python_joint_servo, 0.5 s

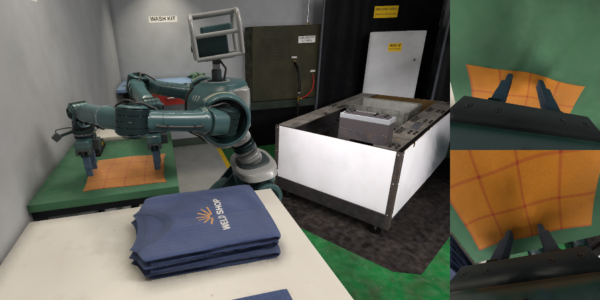R joints 105 -10 -93 97 -76 84 -73, 284 133 23, 1 -2 -100, -3 -100 2, 50. L joints 104 29 -101 86 -78 86 -127, 511 128 25, 1 0 -100, -3 -100 0, 50. Torso joints 260. Base. Camera 228 1164 455, -17 -91 -36, -98 20 -4
right.servo_j([1.841, -0.170, -1.627, 1.689, -1.322, 1.460, -1.276])
right.gripper.move(0.050)
left.servo_j([1.809, 0.512, -1.767, 1.501, -1.362, 1.503, -2.209])
left.gripper.move(0.050)
torso.move(0.260)
base.move(0.000, 0.000, 0.000)

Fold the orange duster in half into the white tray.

right.servo_j([1.826, -0.157, -1.643, 1.718, -1.343, 1.445, -1.304])
left.servo_j([1.797, 0.516, -1.771, 1.523, -1.368, 1.483, -2.157])
